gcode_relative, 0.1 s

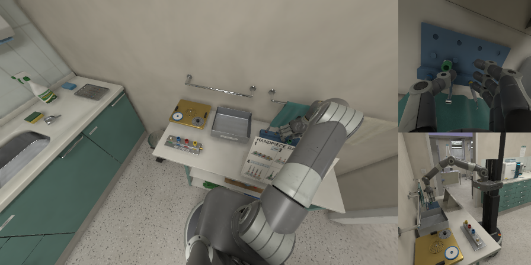R 701 -243 107, -3 10 -99, -23 97 10, 37, tips 0 -31 176, 30 29 178, 0 29 178, -30 29 178. Base. Camera 8 180 903, 54 19 -82, 33 -95 0

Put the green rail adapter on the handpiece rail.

G91 G1 X2.9 Y-13.9 Z-5.5 A-0.2 B-0.2 C1.8 S37.4
